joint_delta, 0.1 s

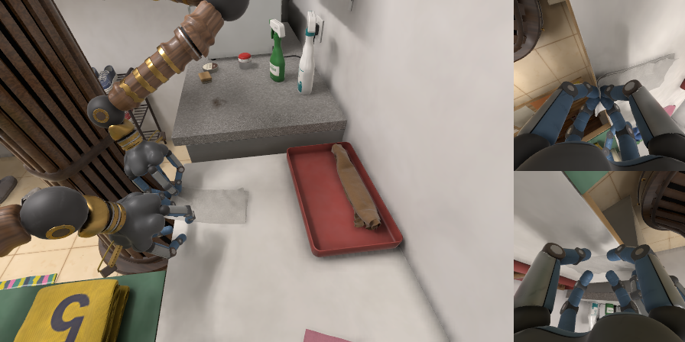R joints 80 80 -116 130 75 -47 -76, 505 -225 877, 18 49 -85, -61 73 29, 48, tips 0 -35 178, 32 0 177, 0 33 177, -32 0 177. L joints -3 89 -125 129 44 -81 19, 408 -113 843, 44 -9 -89, 54 82 19, 4, tips 0 14 175, 11 0 174, 1 -10 174, -11 4 173. Torso joints 347. Base. Camera 834 -444 1419, -26 62 -74, 94 33 -5

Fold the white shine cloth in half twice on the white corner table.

R573480468519494542497496t500503499i496500499m500496499r504500499 L525501506502502534485496t500488493i482501489m499519488r518496488 T501 B500500500
